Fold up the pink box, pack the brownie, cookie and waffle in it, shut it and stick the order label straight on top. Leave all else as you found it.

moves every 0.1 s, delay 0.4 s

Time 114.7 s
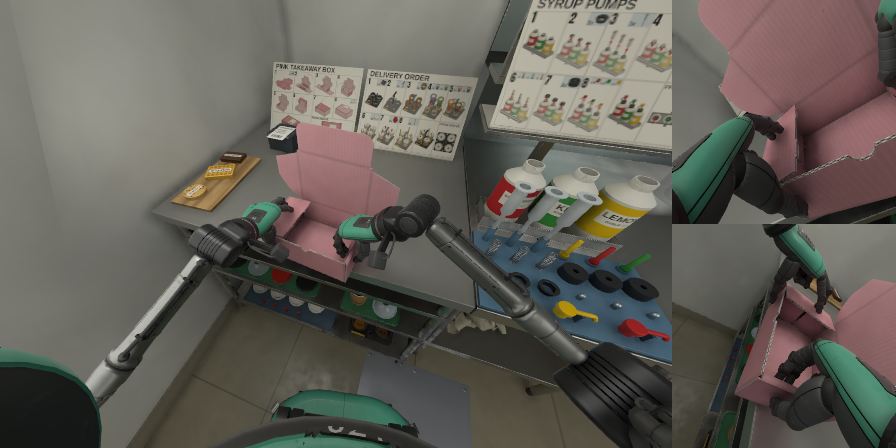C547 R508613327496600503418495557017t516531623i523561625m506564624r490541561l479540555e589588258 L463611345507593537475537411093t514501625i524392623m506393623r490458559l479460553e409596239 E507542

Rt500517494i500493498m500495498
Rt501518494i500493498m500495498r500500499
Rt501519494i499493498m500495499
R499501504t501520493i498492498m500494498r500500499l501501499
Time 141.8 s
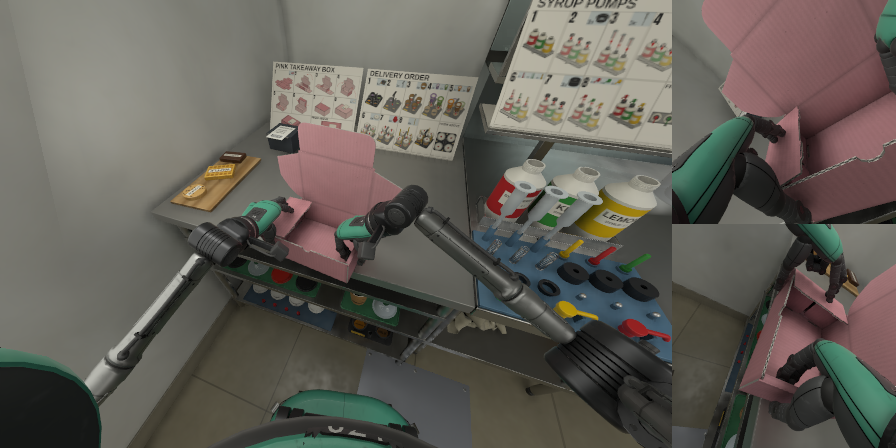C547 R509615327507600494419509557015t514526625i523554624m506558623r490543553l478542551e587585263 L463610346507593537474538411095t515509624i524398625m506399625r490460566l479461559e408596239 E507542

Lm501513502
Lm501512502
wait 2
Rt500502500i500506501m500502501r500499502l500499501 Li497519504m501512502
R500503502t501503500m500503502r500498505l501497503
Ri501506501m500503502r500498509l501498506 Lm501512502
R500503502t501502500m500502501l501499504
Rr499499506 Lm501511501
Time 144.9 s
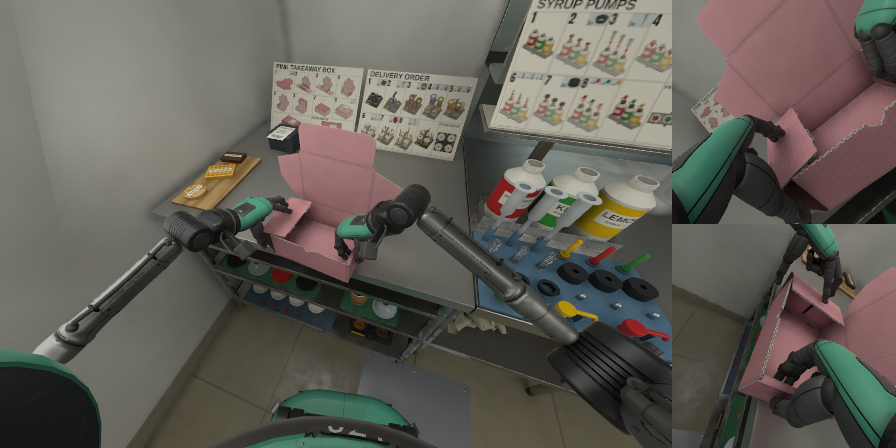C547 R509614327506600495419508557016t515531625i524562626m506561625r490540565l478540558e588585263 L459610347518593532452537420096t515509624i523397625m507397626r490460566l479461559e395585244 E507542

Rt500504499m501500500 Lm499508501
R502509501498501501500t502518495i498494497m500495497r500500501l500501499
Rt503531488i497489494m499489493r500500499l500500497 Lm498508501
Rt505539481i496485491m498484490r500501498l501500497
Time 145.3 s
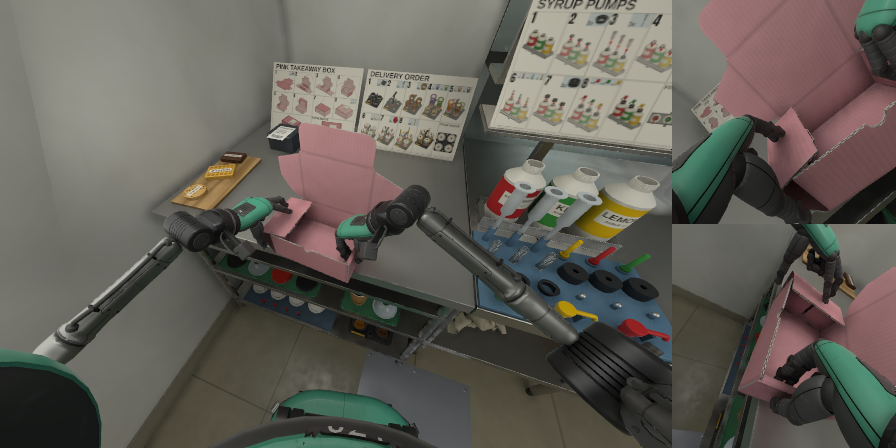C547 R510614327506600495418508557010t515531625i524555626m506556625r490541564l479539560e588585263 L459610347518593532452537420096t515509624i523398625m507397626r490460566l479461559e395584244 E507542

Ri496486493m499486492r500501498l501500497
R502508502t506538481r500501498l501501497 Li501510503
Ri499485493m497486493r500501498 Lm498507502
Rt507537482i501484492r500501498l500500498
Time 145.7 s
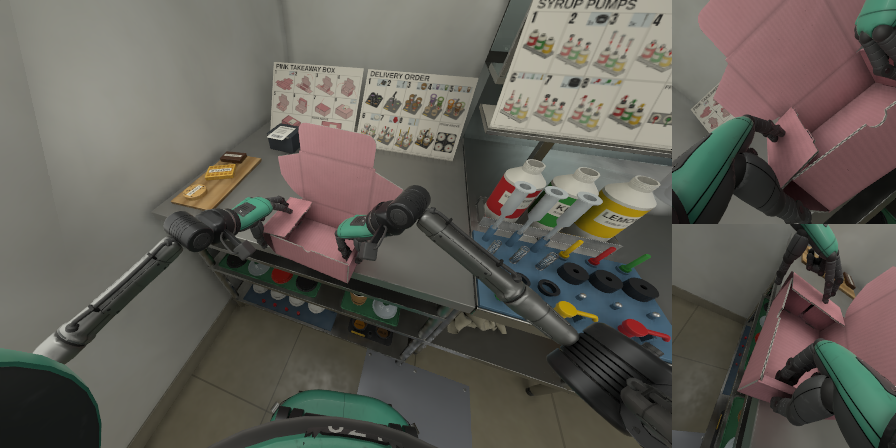C547 R509614327506600495419508558005t514533625i523551625m506554624r490541563l479539559e588585263 L459610347518593532452537420096t515509624i523397625m507397625r490460566l479461559e395584244 E507542

Rr499500498l500500498 Lm498508502
hold
R503509503i495488495m502485492r500500498l500501498
R503512503 L500518501
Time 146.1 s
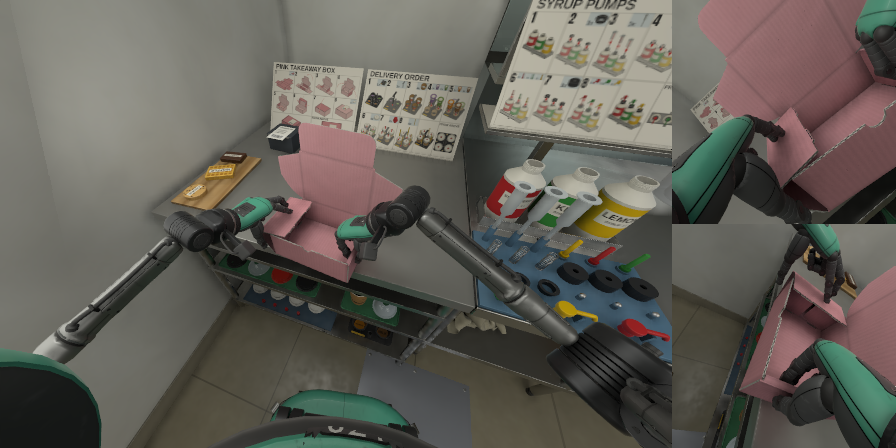C547 R509615327506600494418508557004t513534624i518551624m505554624r490543560l479540555e588585263 L459610347518593532452537420096t515509624i523397625m507397625r490460566l479461559e395584244 E507542

R503515503 Li502510502
R503517504t508537482i497485492r500500499l500501499 L501518502
R504519505
R504520504
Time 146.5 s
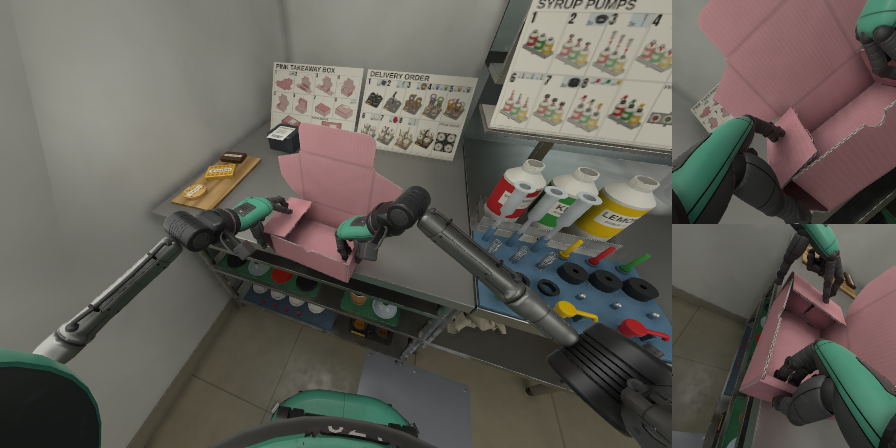C547 R509615327505600494418507557003t512534624i525550624m503554624r490543558l479540553e588585263 L459610347518593532452537420096t515509624i523397625m507397625r490460566l479461559e395584244 E507542

R504520503i495488494 Lm498508501
Li502509501
R504520502 Li502508501
R504521502 Li503507501
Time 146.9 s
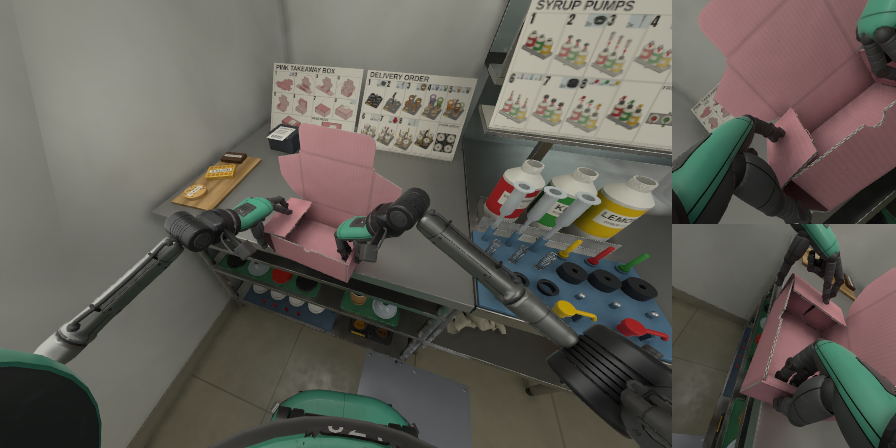C547 R509615327504600495418506557003t512533624i525548624m501553624r490544556l478541551e588586263 L459610348518593532452537420096t515509624i523398625m507397626r490460566l479461559e395585245 E507542

Li503505500
Li503504500
Li503503500
R504521502 Li503502500
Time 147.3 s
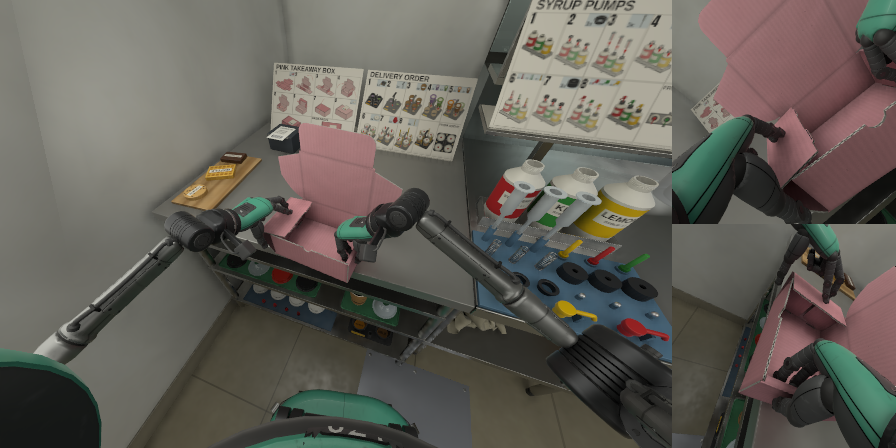C547 R509615327505600495419506558003t512532625i526547623m501553623r490544556l478541551e588586263 L459610348518593532452537420096t515509624i523398625m506397626r490460566l479461559e395585245 E507542

Li503502499m498509501
Li504501499
Li503502499
R504520502t504521493i496495497m503493496 L501518503i503503501m498511502
R504517502t500501500i500499500m500499500
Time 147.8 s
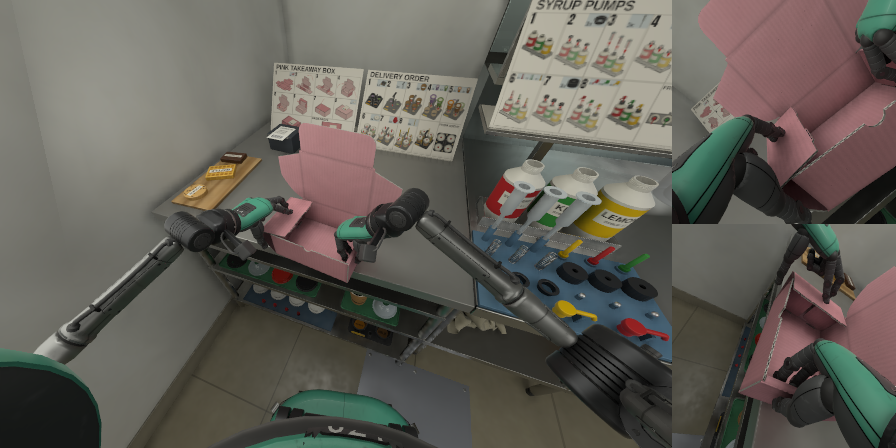C547 R509616327505600496419506558003t512532625i526547623m502552623r490544556l478541551e588586263 L459610348518593532452537420096t515509624i523396625m506396625r490460566l479461559e395585245 E507542

R504514502t500499500i501501500m499501500 Li502505502m498512502
R504511502t500499500i501501500m498502501 Li501505502m498512503
R504507501t500499499i500502499m499503500 L501518502i501506502m498513503
R504504501t501499499i501503500m499503500 Li500506502
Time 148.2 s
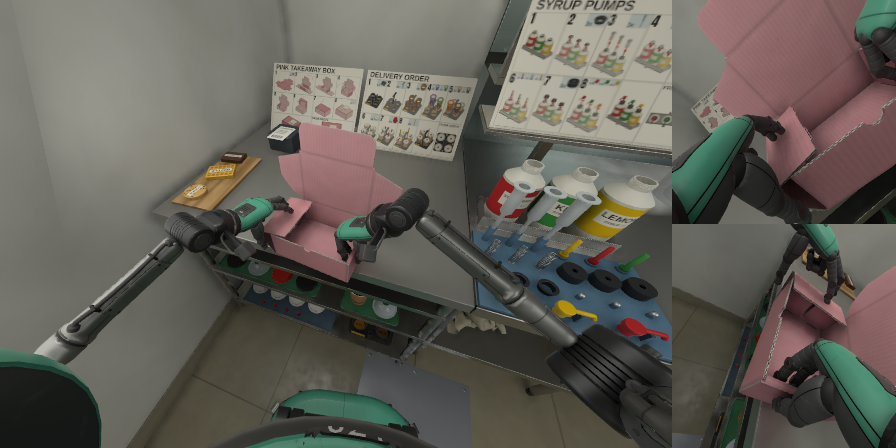C547 R509616327505600496419507558004t512531625i525548623m503552623r490544555l478541551e588586263 L459610347518593532452537420096t515509624i525394623m506395624r490460566l479461559e395585245 E507542

R504503501i501506500m500504500r500499502l500499501 L501518502493500504500i500507502m498513503
R503501501t501501500i501506500r500499503 Li500507503
R501501499i500503500m501501500l500500501 Li500507503m498513503
R499502497m501498500r500499502 Lm499513503
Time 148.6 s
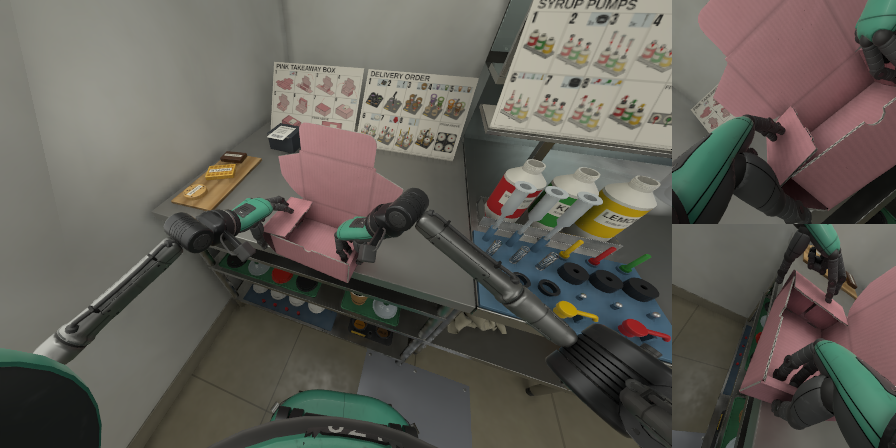C547 R509616327506600495419508558009t512529624i527551623m501555623r490544555l478541551e588586263 L459610347518593533452537421096t515509624i525395624m506395624r490460566l479461559e395584244 E507542

R498503495 Li500508502
R497503493i499499500m501497500r500499501 Li500507502m499513502
R497503494 Lm499513502
hold
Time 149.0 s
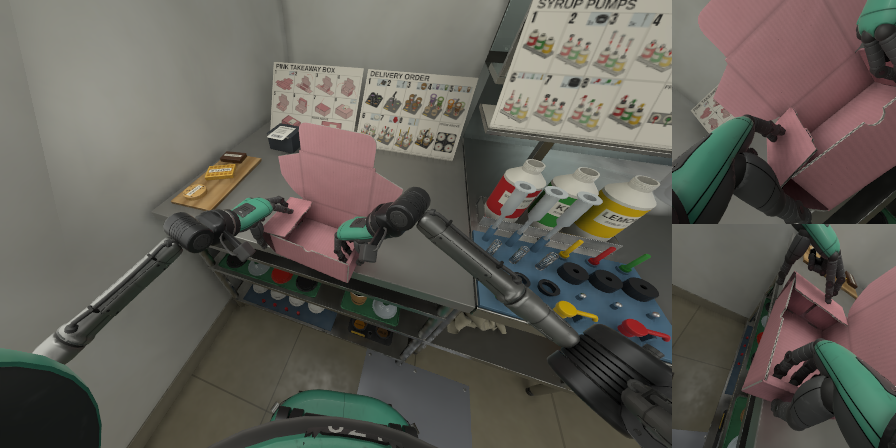C547 R509615325506600494419508558013t513529624i528556623m501558624r490543558l478541552e588586263 L459610347518593533451537421096t515509624i525396625m506396625r490460566l479461559e395584244 E507542

Rm500497499r500500499 Li500506502
Rm500496499 L500519501m500513501
hold
R501503502 Li499507501
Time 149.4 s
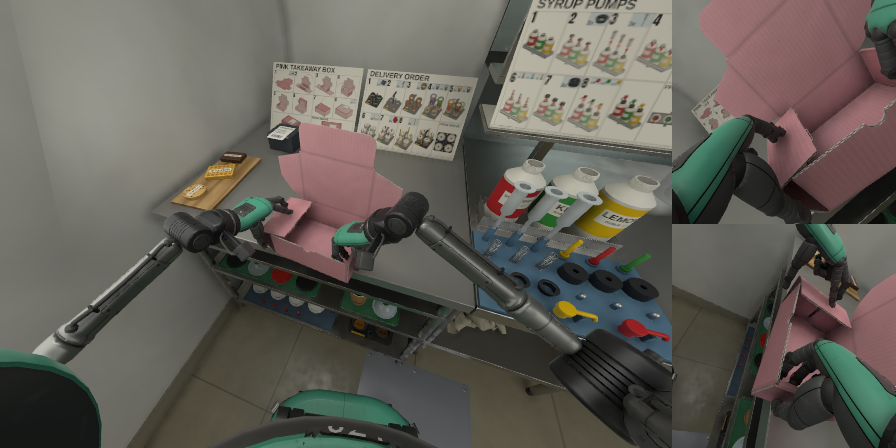C547 R507615322506600494419508558012t513530624i527555623m502558625r490542559l478541552e588586261 L459610347518593533452538421096t515509624i524397625m506397626r490460566l479461559e395584244 E507542

R501503501
R500503500m501497498
R500503500m501496498 Li499508502
R500503500 L500518500
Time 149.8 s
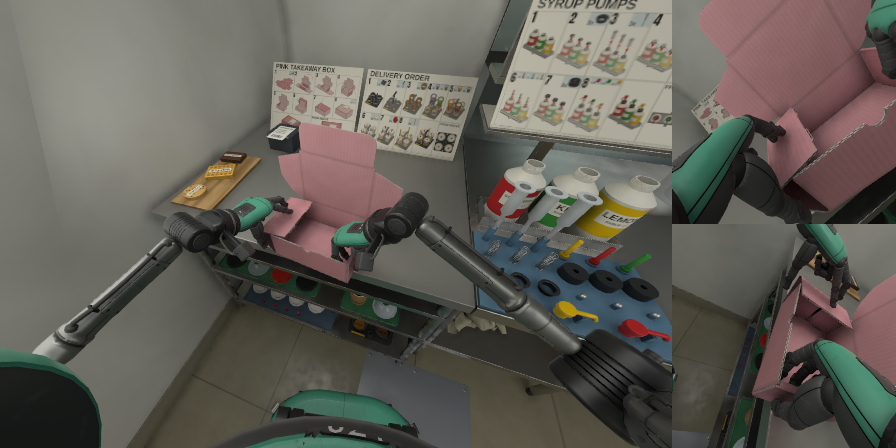C547 R507615322506600494419508558011t513530624i527555623m501556625r490542558l478541552e588586261 L459610347518593533451537421096t515509624i524397625m506397625r490460566l479461559e395584244 E507542

R500503499m501496498
R499503499i501500501
R500503499 Li498508503
R500503498 Lm500513502
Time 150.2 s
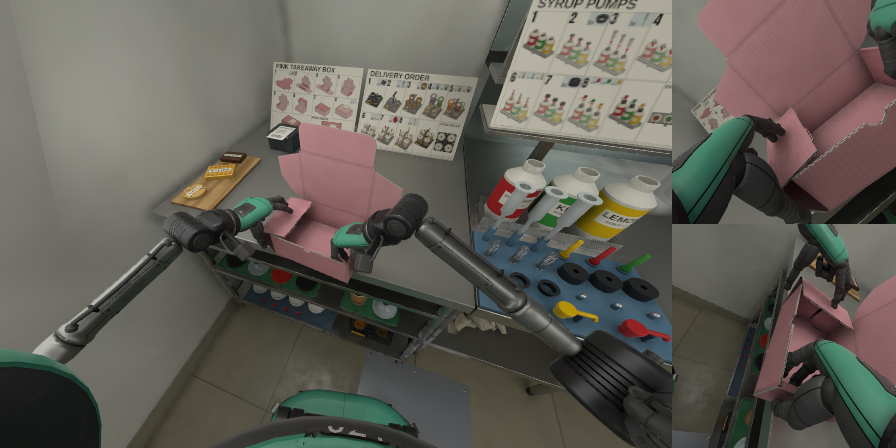C547 R507615321505600494419508558011t513529624i526555623m501556624r490542558l478541552e588587261 L459610347518593533451537421096t515509624i524397625m506397625r490460566l479461559e395584244 E507542

R500503498m501496498
R501502503 Li499509502
L500518501m500513502
R502502504m501496498
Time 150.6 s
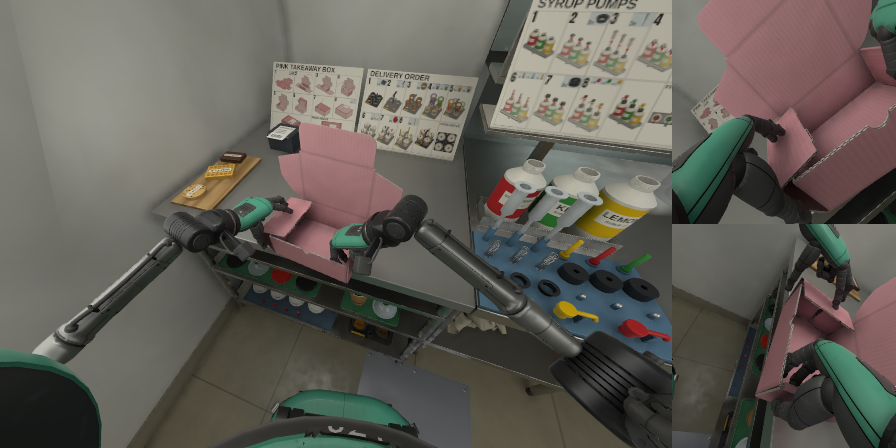C547 R507615320505600494419508558011t513529624i527555624m502556624r490542558l478541552e588587260 L459610347518593533451537421096t515509624i524396625m506397625r490460566l479461559e395584243 E507542

Ri500500499
Li498510503m501513502
hold
R502503503t502506500i497499502m504503501r500498508l501498507
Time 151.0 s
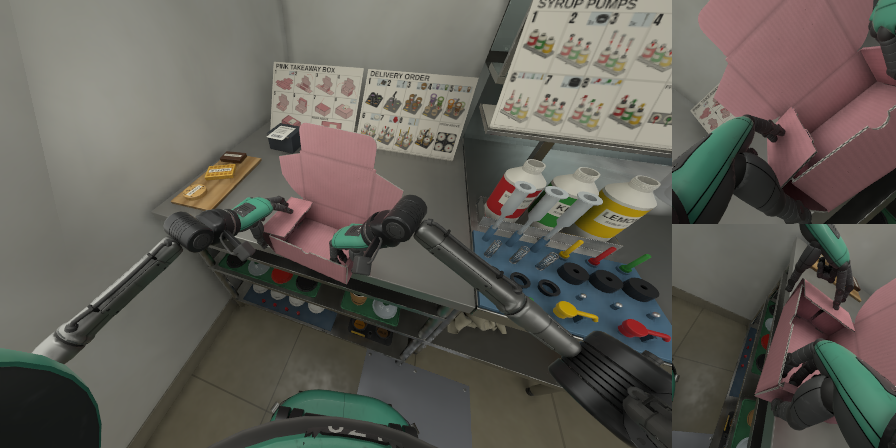C547 R506615320505600494419508558011t513530624i527555624m502556624r490542558l478541552e588587260 L459610347518593533451537421096t515509624i524396625m506397625r490460566l479461559e395584244 E507542

Ri497500502m504504501 Lm500514502
Rt502506500i497498501m503504501l501499506
R502506503t502503500i499499500m501501501
R501509504t502507498i499497499m500498500r500500502l501500500 Lm501514501
R501512503t502511496i499495498m500495498r500501499l500500497
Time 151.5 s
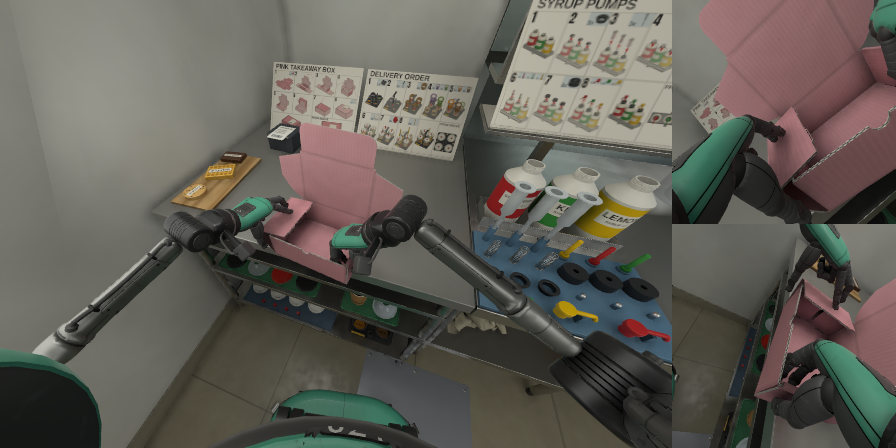C547 R506615320505600494419508558010t513532624i526555625m504557624r490541561l478539556e588587260 L459610347518593533451537421096t515509624i524397625m506397625r490460566l479461559e395584244 E507542

R502514503t502514496i498494498m500495498r500501498l501500497
R502515503i499496498r500501498 Li499510502
R502515502r500501498l501501498
R502516502r500501498l500500498
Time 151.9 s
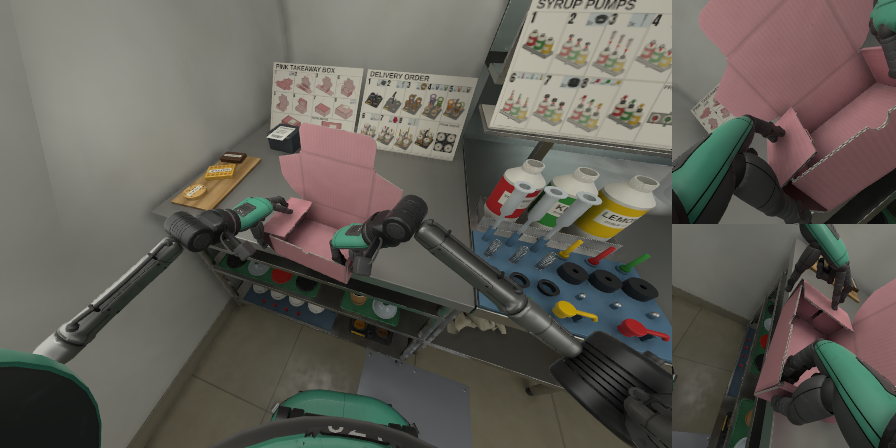C547 R506615320506600495419507558008t514533625i524554625m506558625r490540562l479539559e588587261 L459610347518593533451537421096t515509624i523397625m506397626r490460566l479461559e395584244 E507542

Ri499497499l500500498 Li499511503m502514501
R503516501t502515495r500499499l500500498
R503516501l500501498
R503517501l500501498
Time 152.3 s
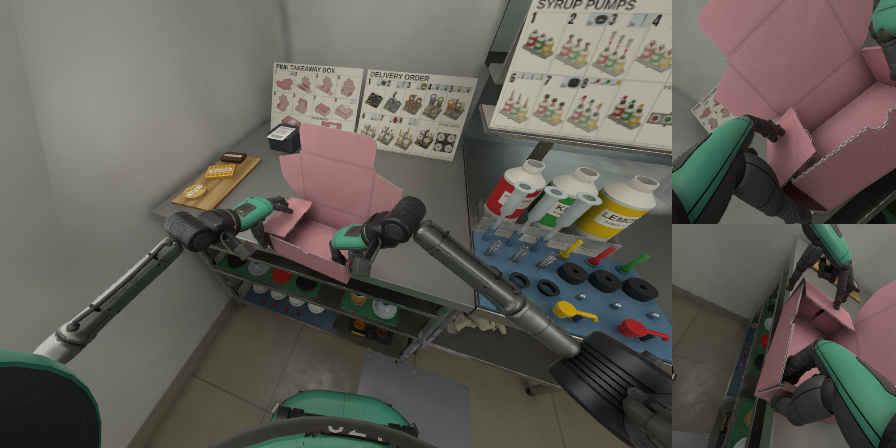C547 R506616321506600495418508557006t514533625i523552624m506555623r490544558l479540555e588587261 L459610347518593533452537421096t515509624i524397625m506397625r490460566l479461559e395585244 E507542

R503517501l500501498 Li498512503m501515501
hold
R504518500l500501499
hold
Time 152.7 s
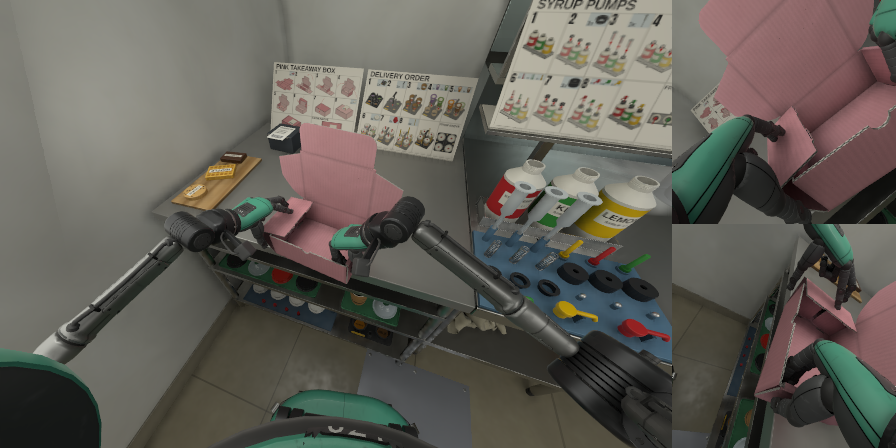C547 R506616321507600495418508557006t514532625i523551624m506554623r490544556l479540553e588587261 L459610347518593533452537421096t515509624i524396625m507396625r490460566l479461559e395585244 E507542

Li498513502
R504518500
Lm501516501
Li498513503
R504518500
hold
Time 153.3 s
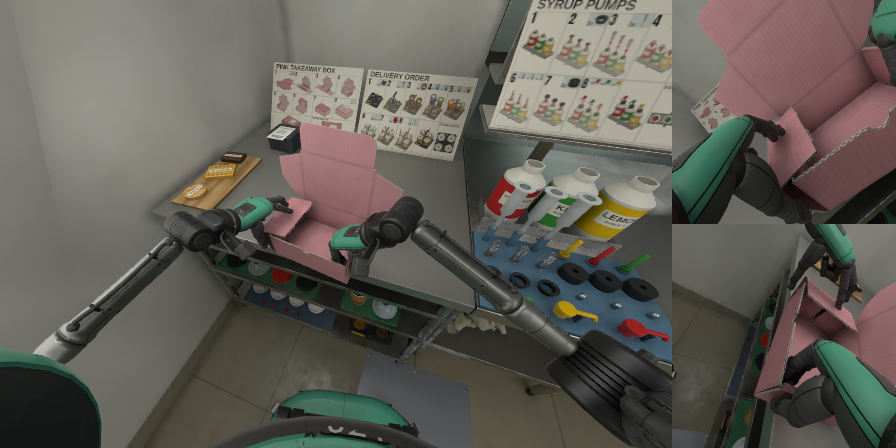C547 R506616321507600495418508557006t514531625i523550624m506554623r490544555l478541551e588587261 L459610347518593533452537421096t515509624i524397625m506397625r490460566l479461559e395585244 E507542

hold
R504519500
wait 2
L496512499t500499500i498515503m501517501
L491504498
L484493499
L478483501
L474472504i500505501m499499500
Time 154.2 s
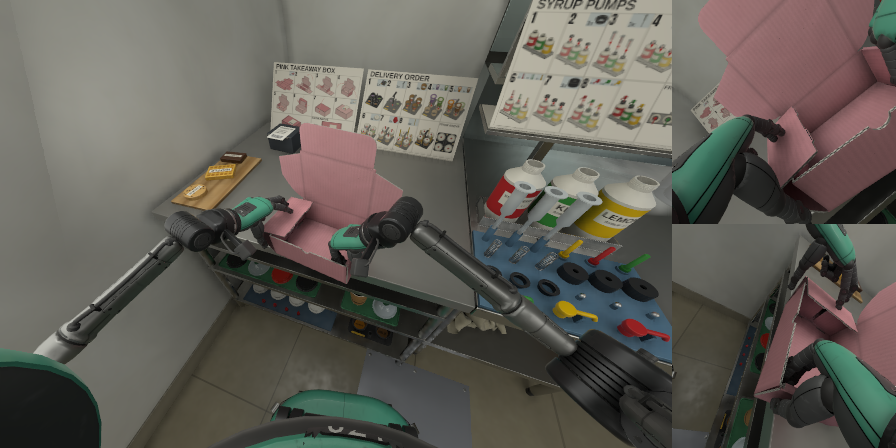C547 R506616321507600496418509557007t514531625i523550624m506554623r490544555l478541551e588587261 L459610347518593532452537421096t515509624i524397625m506397625r490460566l479461559e395585244 E507542

L471468507t500500501i500500501m499488500
L467470514i501494499m499487499
Rt502514496 L467476518i501490498m500490499
Rt500513496i499494498 L479487513i501491497
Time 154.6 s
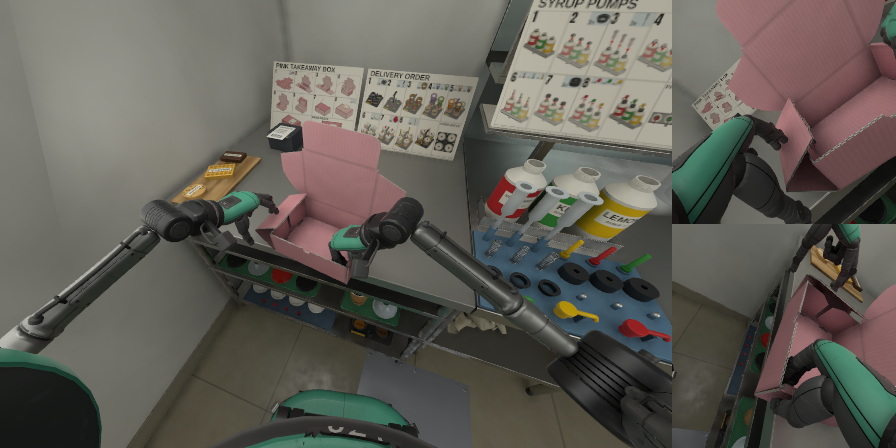C547 R506617321507600496418509557007t514531625i523550624m506554623r490543553l478542551e588587261 L451604346515595528451532419082t515508624i522410628m507413626r490460566l479461559e390579244 E507542

Rt499513496 L494496506i501494498
L501501503500500500500
hold
hold
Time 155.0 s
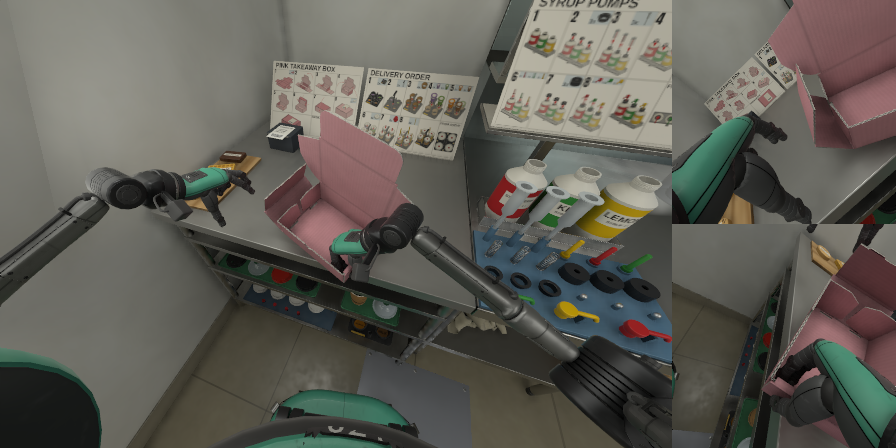C547 R506619320506600494419509557006t516533624i523554625m506554623r490544556l478542551e588588258 L437591350515595527451531419092t515508624i523402627m506399625r490460566l479461559e383568244 E507542

hold
hold
L503502502
L503503502
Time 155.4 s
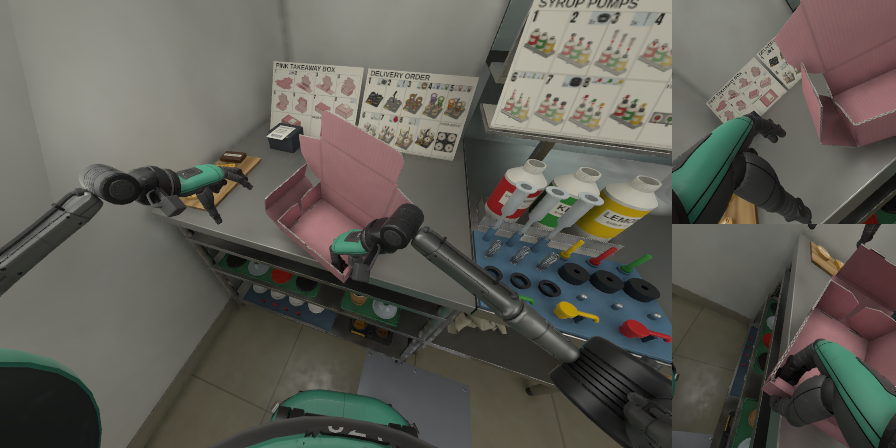C547 R506619320506600494419508558006t516533624i524554625m506554623r490544556l478542551e588588258 L436591351515595527451531419095t515508624i524399625m507398625r490460566l479461559e382567245 E507542

Rt498513496
hold
hold
R503505504497500501500
R504504505494500502500
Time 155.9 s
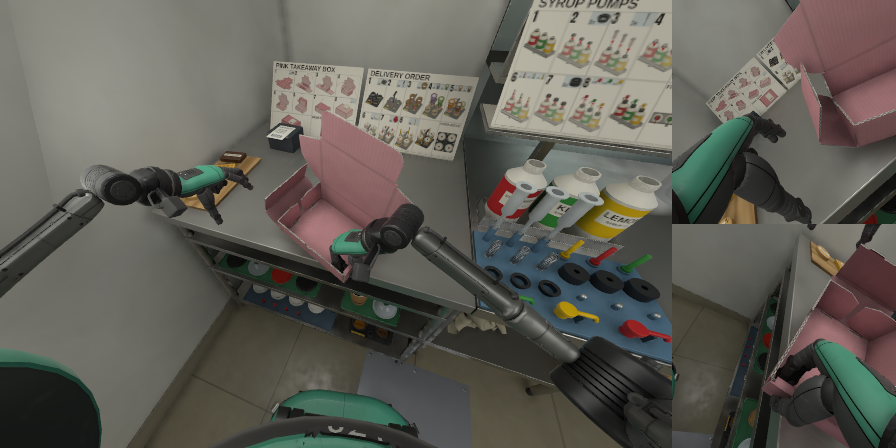C547 R506619320506600494419508558006t516533624i524554625m506554623r490544556l478542551e588588258 L436591351515595527451531419095t515508624i524399625m507398625r490460566l479461559e382567245 E507542

R505504506493501503500
R504504506493501503500
R504504507492501503500t497513496i498493497
R505503508492500503500
R505503508493500503500
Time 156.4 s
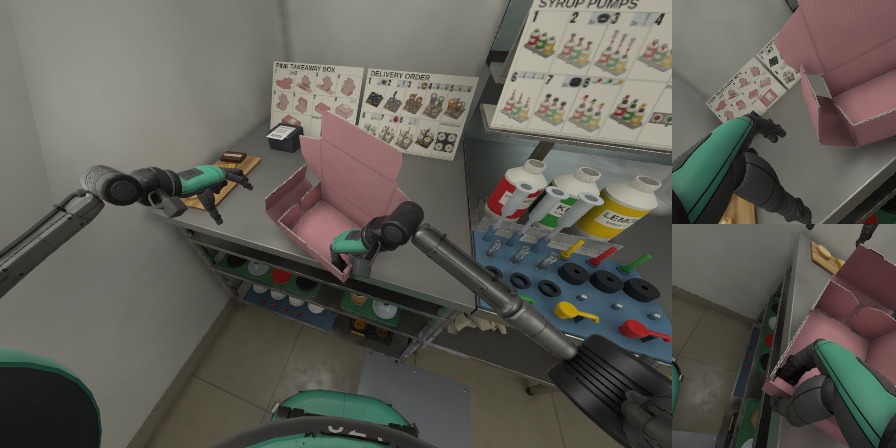C547 R507619320504599490419510557006t516533624i524554625m506554623r490544556l478542551e588588259 L436591351515595527451531419095t515508624i524399625m507398625r490460566l479461559e382567245 E507542

R505503508493500503500
R504503508493500503500
R504503508493500503500
L502501502
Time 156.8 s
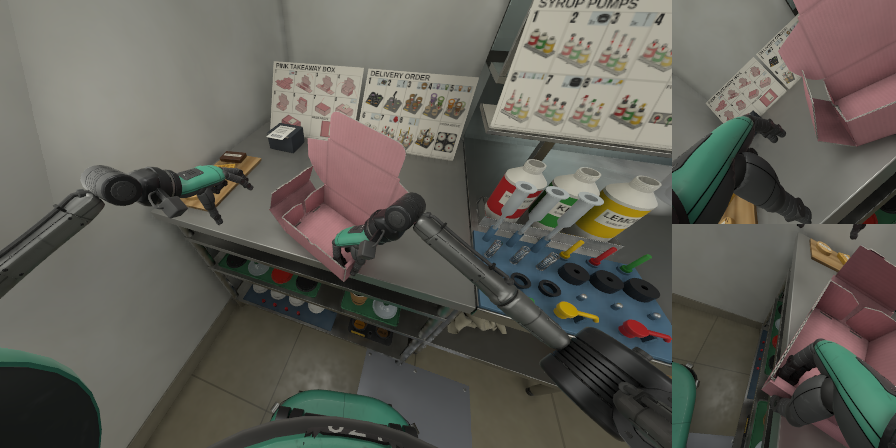C547 R507619321500598479419512557006t516533624i523554625m506554623r490544556l478542551e586587262 L436591351515595527451531419095t515508624i524399625m507398625r490460566l479461559e382567245 E507542

hold
hold
R503502503499501501500t497509497i499495498
R505501504t499503499i500498499
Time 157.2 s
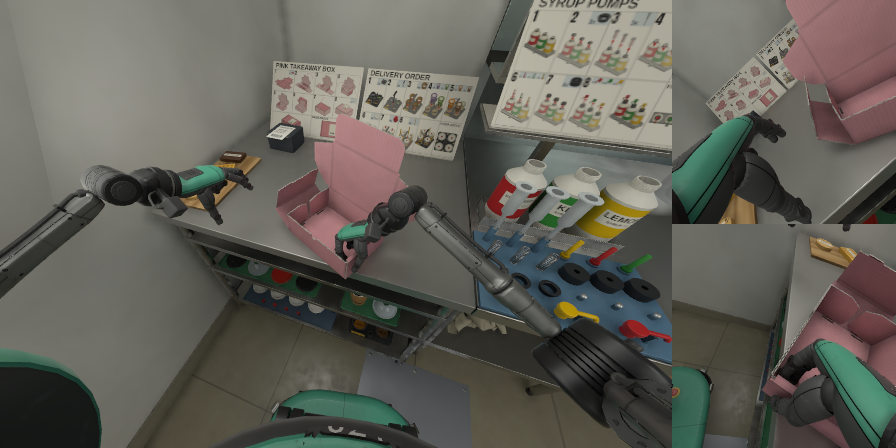C547 R508618323496595468418515555006t516533624i523554625m506554623r490544556l478542551e584586264 L436591351515595527451531419095t515508624i524399625m507398625r490460566l479461559e382567244 E507542

R506499505499501502500t500499500i500501500m500501500
R505497505t500499500i500501500m500502500
R505494504499500501500t500499500i500502500m500503500
R505491504t500498500i500502500m500503500
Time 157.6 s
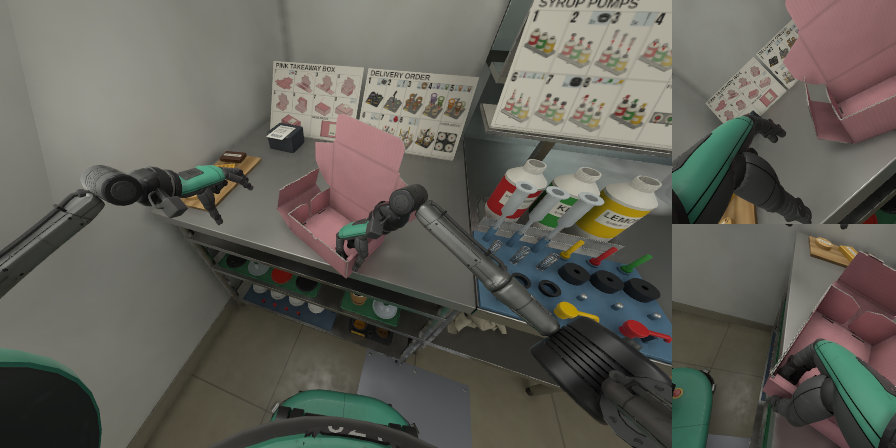C547 R508618324496594467418515555007t515533624i523554625m506554623r490544556l478542551e584586264 L436591351515595527451531419095t515508624i524399625m507398625r490460566l479461559e382567244 E507542

R505488505500502500500t500495500i500508500m500507501r500500501l500499501
R504485505501504499500t500493499i500511500m500510501r500498504
R504481503503506499500t500496500m500509502r500499504l501498505
R504479502504508499500t500499500r500498506l501499504
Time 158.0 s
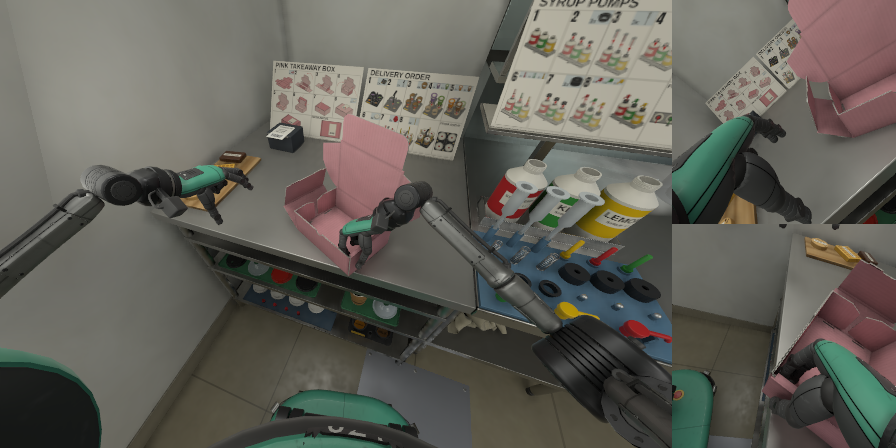C547 R510617325494594466418515556011t516530625i523556625m506556623r490543556l478542551e584585265 L436591350515595527451531419095t515508624i524399625m507398625r490460566l479461559e382567244 E507542

R503486502503506499500r500500504
Rm500501500r500500502l500500502
R501501501r500500502
Rl500500502 L502501502
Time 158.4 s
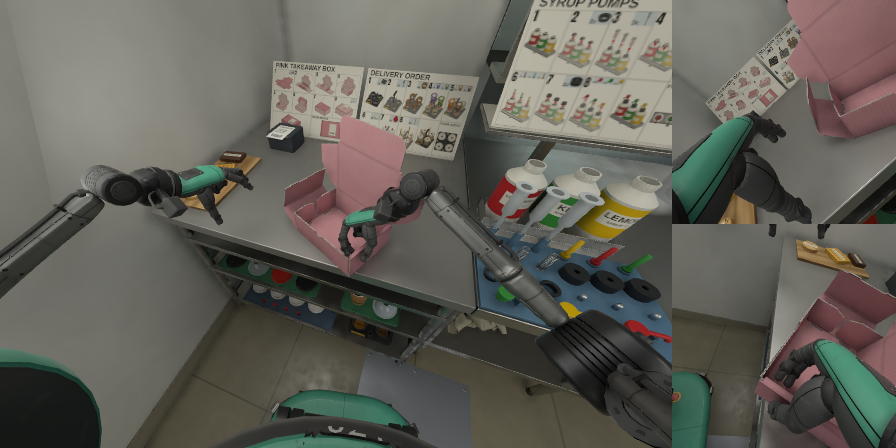C547 R512610327493595468422515560027t515524624i523566625m506566624r490542559l478540553e586583266 L436592350515595527451531419095t515508624i524399625m507398625r490460566l479461559e382567244 E507542

hold
Rr500499501l501500502
R501501500r500499501
R502500499r500499501
